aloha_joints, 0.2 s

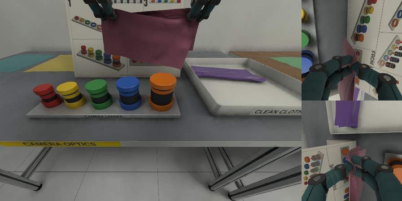R joints 96 55 -60 119 71 -95 -98, 496 -101 200, 43 1 -90, -90 -1 -43, 0, tips 0 -6 144, 12 7 146, -12 6 145. L joints 97 54 -60 118 -109 96 82, 497 98 202, 43 0 -90, 90 0 43, 0, tips 0 7 144, 12 -6 145, -12 -4 146. Torso joints 446. Base. Head 0 40. Camera 190 0 196, 77 0 -64, 0 -100 0
[1.685, 0.946, -1.046, 2.062, -1.908, 1.672, 1.438, 0.00, 0.000, 0.007, 0.144, 0.012, -0.006, 0.145, -0.012, -0.004, 0.146, 1.684, 0.963, -1.055, 2.074, 1.234, -1.652, -1.711, 0.00, 0.000, -0.006, 0.144, 0.012, 0.007, 0.146, -0.012, 0.006, 0.145, 0.446, 0.000, 0.000, 0.000, 0.001, 0.699]

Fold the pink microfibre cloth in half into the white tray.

[1.684, 0.947, -1.046, 2.062, -1.908, 1.672, 1.438, 0.00, 0.000, -0.004, 0.139, 0.012, 0.001, 0.142, -0.012, 0.007, 0.141, 1.684, 0.963, -1.056, 2.074, 1.234, -1.653, -1.711, 0.00, 0.000, 0.005, 0.139, 0.012, -0.004, 0.142, -0.012, 0.000, 0.142, 0.446, 0.002, -0.032, 0.000, 0.001, 0.699]
